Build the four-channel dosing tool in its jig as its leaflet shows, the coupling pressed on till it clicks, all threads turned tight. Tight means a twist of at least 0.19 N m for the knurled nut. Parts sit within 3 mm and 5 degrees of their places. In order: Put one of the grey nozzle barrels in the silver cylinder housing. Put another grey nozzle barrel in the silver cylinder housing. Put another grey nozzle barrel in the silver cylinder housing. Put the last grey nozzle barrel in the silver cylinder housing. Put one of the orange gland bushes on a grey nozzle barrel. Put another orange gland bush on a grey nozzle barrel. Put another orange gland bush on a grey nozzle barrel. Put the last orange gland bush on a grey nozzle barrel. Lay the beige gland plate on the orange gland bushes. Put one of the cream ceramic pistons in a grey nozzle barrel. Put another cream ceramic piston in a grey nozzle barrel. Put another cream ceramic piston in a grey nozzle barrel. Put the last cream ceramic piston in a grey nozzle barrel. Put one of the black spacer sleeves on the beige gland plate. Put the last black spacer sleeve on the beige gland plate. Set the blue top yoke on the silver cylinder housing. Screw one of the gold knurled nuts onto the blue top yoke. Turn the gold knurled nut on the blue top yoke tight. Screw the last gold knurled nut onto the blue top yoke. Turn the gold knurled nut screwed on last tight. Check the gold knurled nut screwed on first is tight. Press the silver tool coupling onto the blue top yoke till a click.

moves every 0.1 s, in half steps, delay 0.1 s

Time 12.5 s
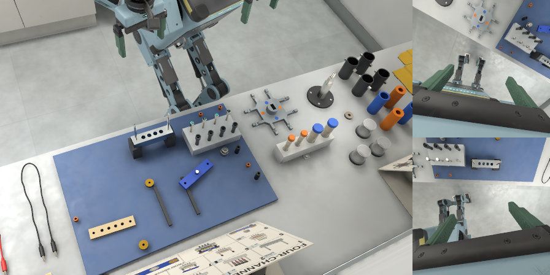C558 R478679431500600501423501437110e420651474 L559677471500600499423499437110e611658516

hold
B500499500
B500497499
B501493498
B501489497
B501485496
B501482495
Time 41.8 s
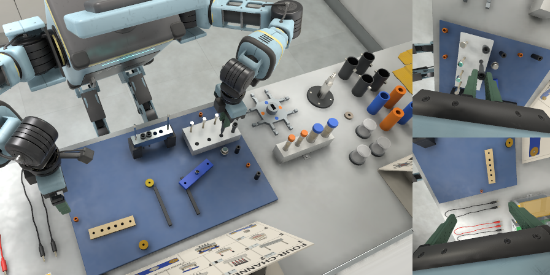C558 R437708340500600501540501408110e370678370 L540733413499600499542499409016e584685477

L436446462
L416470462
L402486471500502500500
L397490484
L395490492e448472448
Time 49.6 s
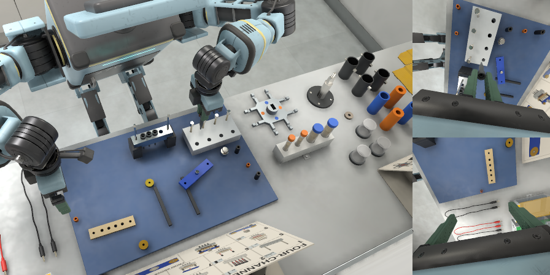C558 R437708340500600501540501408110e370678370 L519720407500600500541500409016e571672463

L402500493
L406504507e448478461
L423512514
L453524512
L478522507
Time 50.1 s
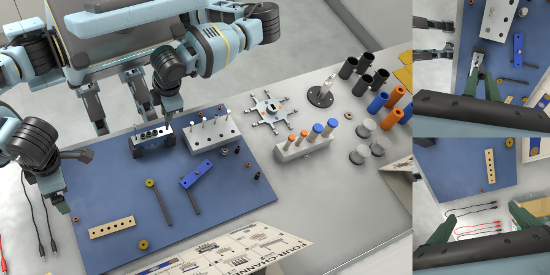C558 R437708340500600501540501408110e370678370 L494722406500600500541500409016e557668450

L495512502
hold
L500500500
hold
L500504500
L500508500502498501500
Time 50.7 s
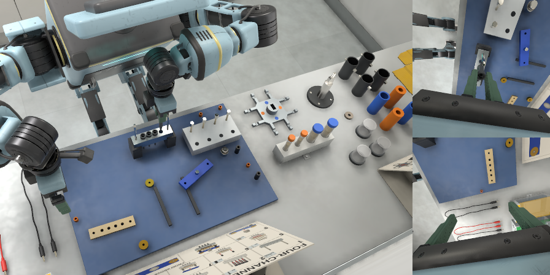C558 R437708340500600501540501408110e370678370 L491725407500600500541500409016e556668449

L501514503
L499516502
L500524500
L500534500
L500542500
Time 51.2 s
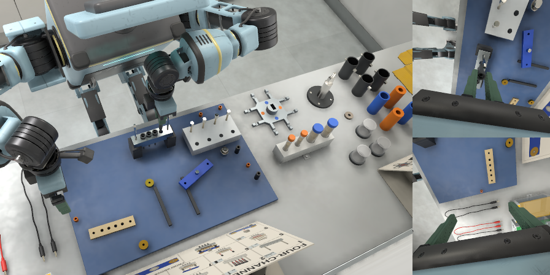C558 R437708340500600501540501408110e370678370 L491729407499600501542501409016e557670448

L500546500
L500546500
L500546500
L500538500e499512493
L498524499
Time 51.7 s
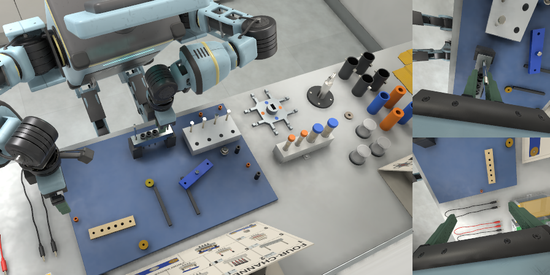C558 R437708340500600501540501408110e370678370 L491741407499600501542501409016e558676445

L500510500
L500504500
hold
hold
L498504499500500500513
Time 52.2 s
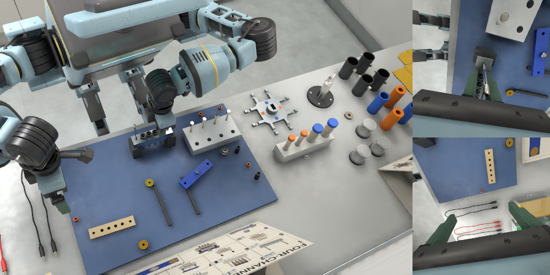C558 R437708340500600501540501408110e370678370 L491743407499600501542501409016e558677445

hold
L500502500
hold
L500486500
L497462501
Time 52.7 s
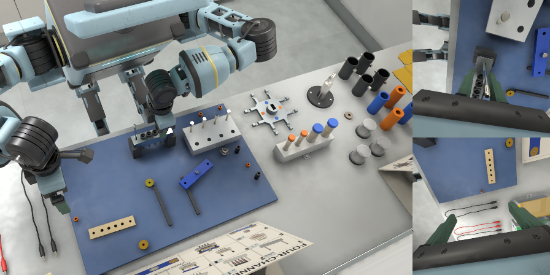C558 R437708340500600501540501408110e370678370 L491744407499600501542501409029e558677445

L511444508
L541438521
L567456535500502500500
L587490546e567504574
L591514559e571512585
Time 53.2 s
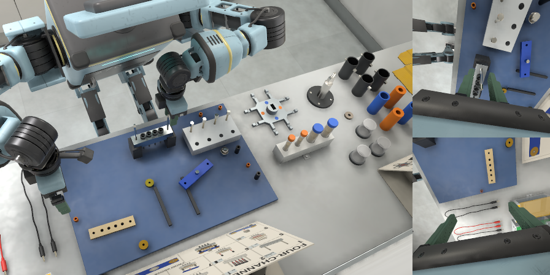C558 R437708340500600501540501408110e370678370 L501732413499600500541501409029e564673453

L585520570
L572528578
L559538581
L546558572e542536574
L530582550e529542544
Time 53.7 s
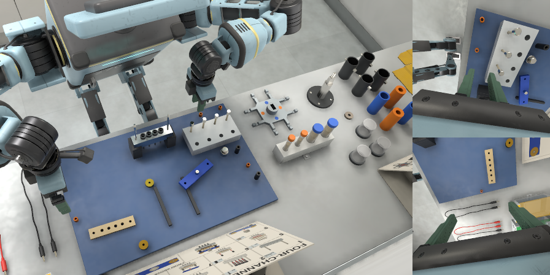C558 R437708340500600501540501408110e370678370 L521740432499600500541501409029e582679476

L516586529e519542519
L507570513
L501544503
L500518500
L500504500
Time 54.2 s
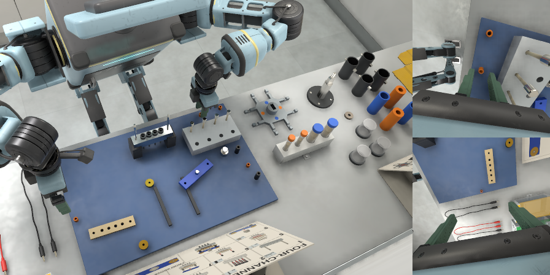C558 R437708340500600501540501408110e370678370 L524757438499600501541501409029e586689482

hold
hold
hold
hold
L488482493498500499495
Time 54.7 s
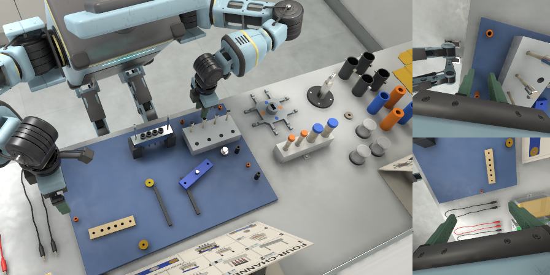C558 R437708340500600501540501408110e370678370 L524757438499600501541501409029e586689482

L473468483
L444476468
L425494458e455480406
L435516464e462490421
L462528478
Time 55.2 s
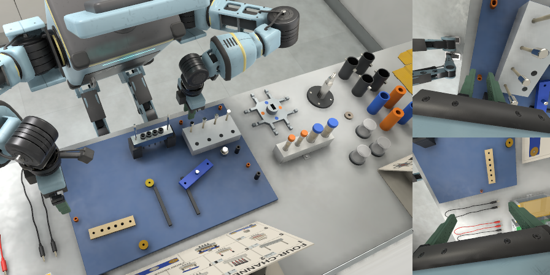C558 R437708340500600501540501408110e370678370 L512753431499600500541500409024e580685469

L484522492
hold
hold
hold
L498508499499500502500
L495518497
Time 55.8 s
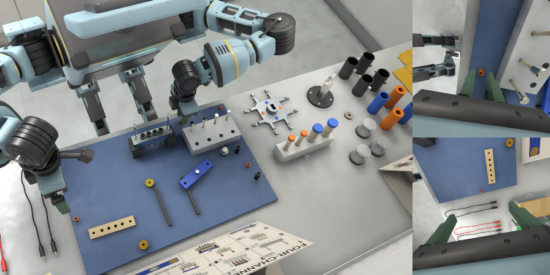C558 R437708340500600501540501408110e370678370 L508757429499600500541501409024e577686462

L496522498
L498520499
L500512500
L500504500
hold
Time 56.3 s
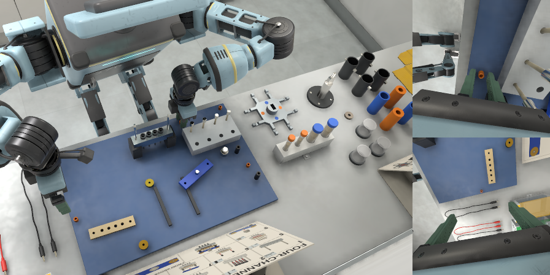C558 R437708340500600501540501408110e370678370 L508761429498600500541501409024e576689460

hold
L500500500500500500484
hold
hold
hold
L500488500
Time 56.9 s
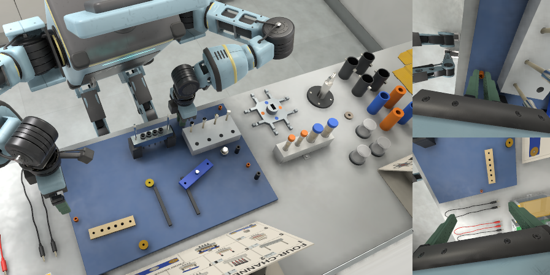C558 R437708340500600501540501408110e370678370 L508761429498600500541501409011e576689460

L498466499
L491442495
L478420491e480448496
L456416481
L433430469
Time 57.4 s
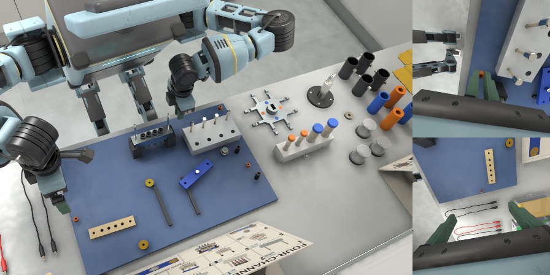C558 R437708340500600501540501408110e370678370 L504747427499600500541500409011e575682461

L423446453
L428454439
L440462425
L453474417e438492451
L468496429e452498463
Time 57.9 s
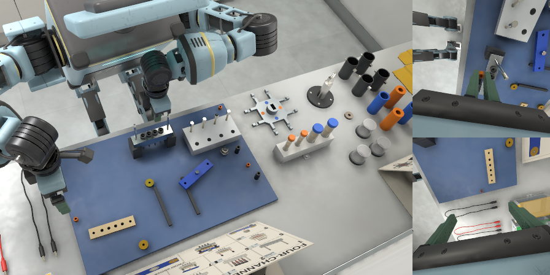C558 R437708340500600501540501408110e370678370 L486734412499600500541500409011e558674446

L483522455
L494528481
L500516496
hold
hold
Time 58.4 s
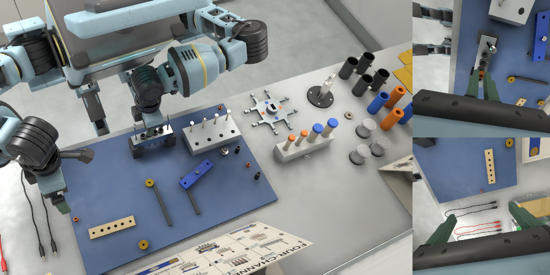C558 R437708340500600501540501408110e370678370 L483737403499600500541500409011e551675440

L500508500
L499514502
L499514502
L500512500
L500510500
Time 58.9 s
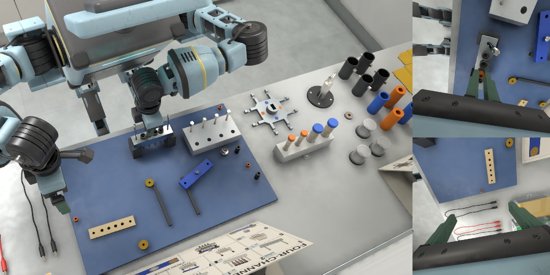C558 R437708340500600501540501408110e370678370 L483740404499600500541500409011e551676440

L500508500
hold
hold
L500502500502498501514
hold
L500502500500500500500
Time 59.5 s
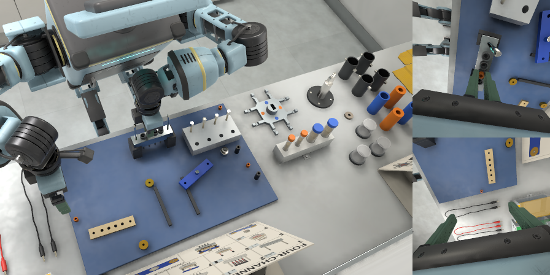C558 R437708340500600501540501408110e370678370 L483741404499600500542501409019e551677440

L500500500
L500488500
L502466501
L507440504
L515416510
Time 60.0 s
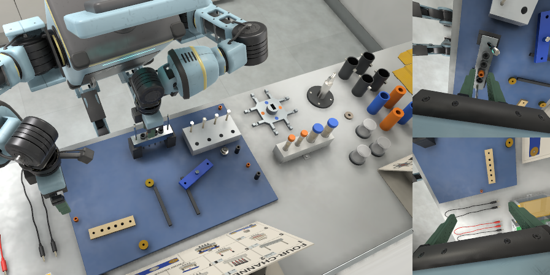C558 R437708340500600501540501408110e370678370 L483738404499600500542501409025e551676440

L533414524
L554430540e544468555
L571464553e561486564
L578502557e571508567
L582530559e573526568
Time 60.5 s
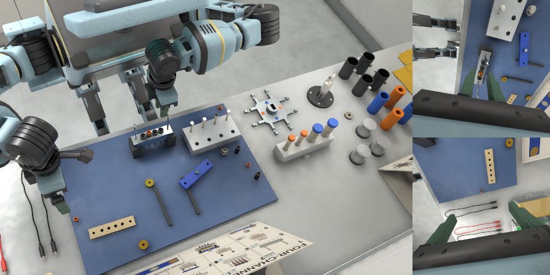C558 R437708340500600501540501408110e370678370 L494720411499600499542500409025e560668452

L580542558e571534571
L579544560e566538576
L579544560e559538581
L580544558e555540588
L578542557e550544594
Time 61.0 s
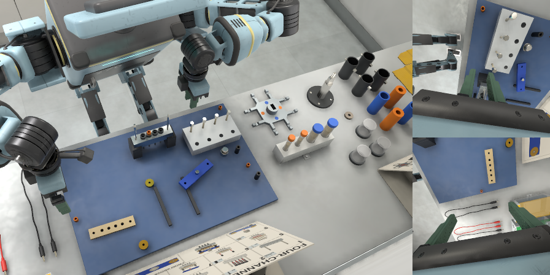C558 R437708340500600501540501408110e370678370 L516730427498600500542500409025e579677472

L578546557e542550597
L577552556e531552595
L568562552e524552592
L558572544e514548580
L542572531
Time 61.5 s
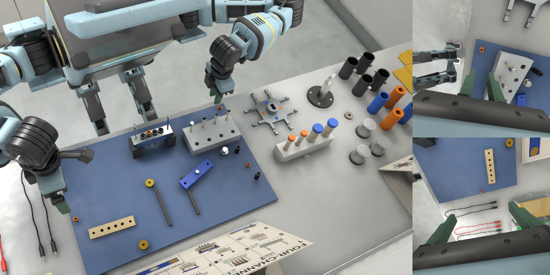C558 R437708340500600501540501408110e370678370 L536744442498600499541500409025e590691498

L521560516501500498500
L506540505
L500518500
hold
hold
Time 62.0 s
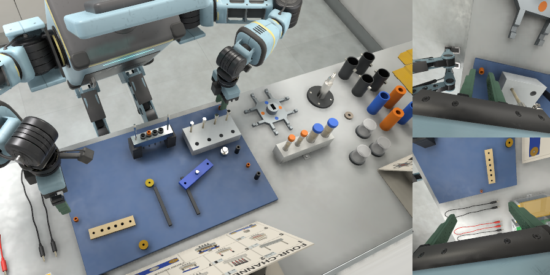C558 R437708340500600501540501408110e370678370 L541757446498600500541501409025e591698506

L501508498
L501516498
L500518500
L500516500500502500500
L500510500
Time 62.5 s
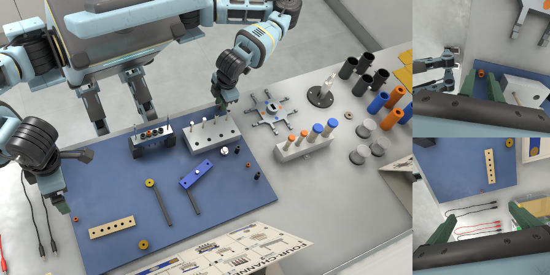C558 R437708340500600501540501408110e370678370 L541760446498600500541501409025e591699505

hold
hold
L500500500500500500484
hold
hold
hold
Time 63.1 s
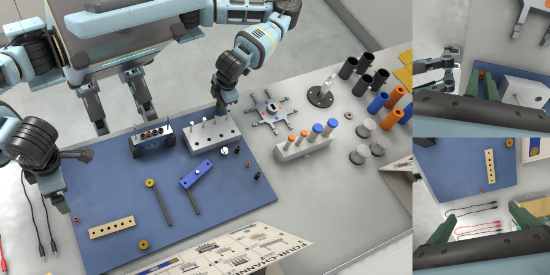C558 R437708340500600501540501408110e370678370 L541761446498600500541501409011e591700505

L498498499
L493482496
L484462492
L464444483
L442436472e491452432
L428436464e482444414
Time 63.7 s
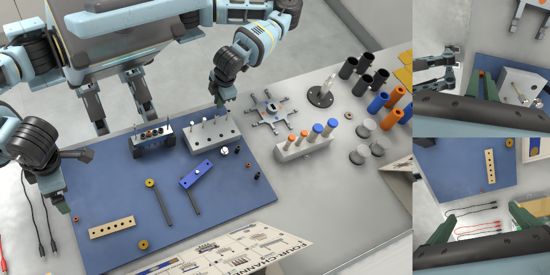C558 R437708340500600501540501408110e370678370 L537754444499600500541500409011e591696500

L425440463500498500500e473446409
L423444462e466450410
L423444457e460450413
L425446454e453454417
L429444451e449454426
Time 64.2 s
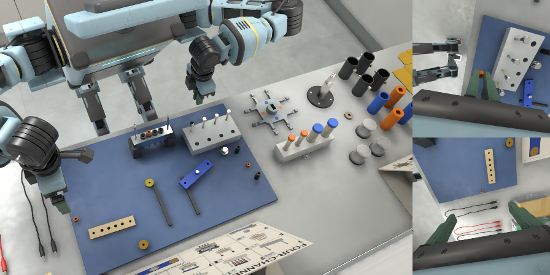C558 R437708340500600501540501408110e370678370 L518738435499600500541501409011e583682476

L433446447e447456434
L436446441
L439448436
L440456434
L442482433
